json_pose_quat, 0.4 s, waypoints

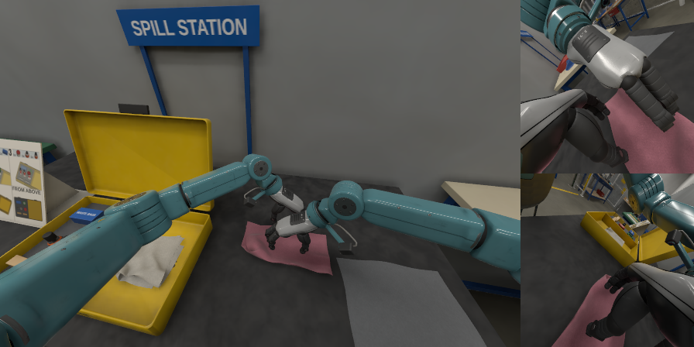R 440 -15 68, 0 0 -100, 2 100 0, 69, tips 15 5 124, 21 88 125, 4 89 125. L 525 -12 68, 0 0 -100, 1 100 0, 69, tips 15 -5 125, 21 -89 125, 4 -89 125. Base. Camera 164 15 529, 79 14 -60, 17 -99 0
{"right": {"position": [0.440, -0.015, 0.068], "rotation": [0.002, -0.009, -1.000, -0.001], "gripper": 0.069, "thumb": [0.015, 0.005, 0.124], "index": [0.021, 0.088, 0.125], "middle": [0.004, 0.089, 0.125]}, "left": {"position": [0.525, -0.012, 0.068], "rotation": [0.000, -0.005, -1.000, -0.001], "gripper": 0.069, "thumb": [0.015, -0.005, 0.125], "index": [0.021, -0.089, 0.125], "middle": [0.004, -0.089, 0.125]}, "base": [0.000, 0.000, 0.000]}

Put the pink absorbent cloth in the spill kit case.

{"right": {"position": [0.440, -0.014, 0.016], "rotation": [0.001, -0.010, -1.000, -0.002]}, "left": {"position": [0.525, -0.013, 0.016], "rotation": [0.000, -0.005, -1.000, 0.000], "thumb": [0.015, -0.004, 0.125]}}
